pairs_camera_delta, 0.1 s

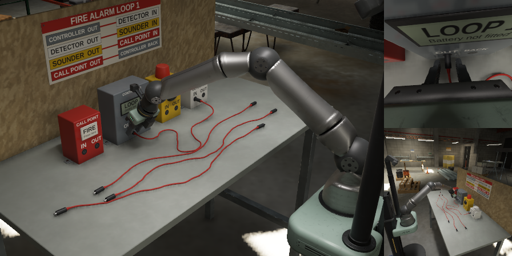R -210 9 1703, -43 56 71, 65 -35 67, 32. Camera 857, 0 -88 -47

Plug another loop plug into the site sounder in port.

position x=+7 y=-10 z=-24 rotation rx=+0.0 ry=-2.5 rz=-1.3
